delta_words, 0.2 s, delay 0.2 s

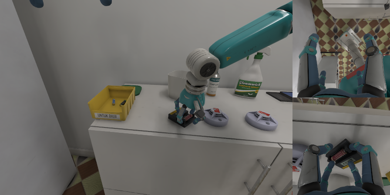R 156 278 402, 1 97 24, -66 -17 73, 57, tips 0 -35 123, 34 0 123, 0 35 123, -34 0 123. L -113 -48 165, 0 100 0, 79 0 61, 126, tips 0 73 123, 73 0 123, 0 -73 123, -73 0 123. Camera 311, 0 44 90, 100 0 0

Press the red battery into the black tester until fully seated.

R up 17 tipaway 0 open 1t500500500i498500499m500501500r503500498 L near 1 tipaway 0
